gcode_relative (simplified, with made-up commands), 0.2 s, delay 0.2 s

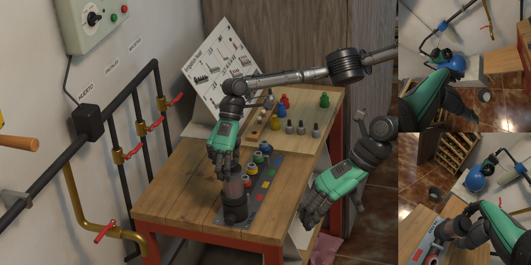R 640 -82 927, 1 -2 -100, 40 92 -2, 62, tips 15 8 125, 24 85 125, 6 85 125, -10 40 65, -21 39 59. L 428 305 1075, 0 0 -100, -99 -17 0, 96, tips 15 12 123, 21 -106 124, 4 -106 125, -13 -107 122, -28 -104 102. Base. Camera 594 1346 1970, 7 -84 -54, -99 -1 -11

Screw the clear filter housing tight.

T1 G91 G1 X0.0 Y0.0 Z0.0 A0.2 B-0.1 C1.0 S61.5
